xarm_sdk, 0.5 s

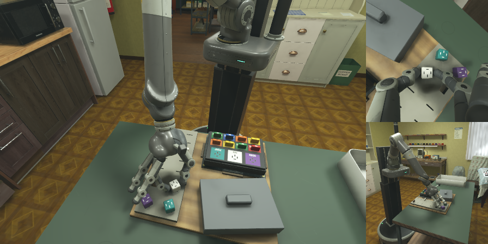R 671 96 58, 33 36 -87, 86 -50 12, 33, tips 0 -29 176, 30 124 158, 0 27 178, -30 125 157. Base. Camera 898 282 580, -61 -41 -68, -54 84 -1
arm.set_servo_cartesian([671.4, 96.0, 58.2, 172.2, -28.3, 63.2])
arm.set_gripper_position(185)
arm.move_thumb(0.0, -29.3, 176.2)
arm.move_index(30.3, 123.7, 157.9)
arm.move_middle(0.0, 27.1, 178.4)
arm.move_ring(-30.3, 124.7, 156.7)
base.move(0.0, 0.0, 0.0)

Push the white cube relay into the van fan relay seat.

arm.set_servo_cartesian([671.7, 96.0, 71.2, 172.2, -28.3, 63.6])
arm.set_gripper_position(46)
arm.move_thumb(0.0, -12.8, 171.6)
arm.move_index(30.3, 121.7, 160.0)
arm.move_middle(0.0, 4.4, 170.9)
arm.move_ring(-30.3, 118.7, 161.8)
